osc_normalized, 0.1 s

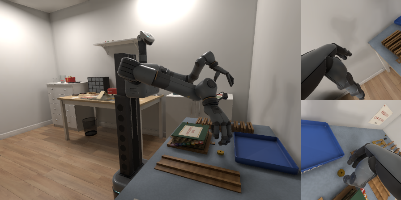R 629 -409 68, -1 2 -100, 54 -84 -2, 32, tips 17 22 124, 26 72 124, 6 71 124, -13 40 67. L 599 154 233, 0 0 -100, -100 0 0, 96, tips 17 13 122, 29 -106 123, 6 -107 125, -18 -107 121. Base. Camera 655 -1052 348, -46 87 -19, 89 46 -3

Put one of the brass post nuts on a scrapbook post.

[0.009, 0.003, -0.027, -0.004, -0.003, 0.006, 0.32, 0.000, 0.000, 0.000, 0.000, 0.000, 0.000, 0.000, 0.000, 0.000, 0.000, 0.000, 0.000, 0.000, 0.000, 0.000, 0.000, 0.000, 0.000, -1.00, 0.000, 0.000, 0.000, 0.000, 0.000, 0.000, 0.000, 0.000, 0.000, 0.000, 0.000, 0.000, 0.000, 0.000, 0.000]
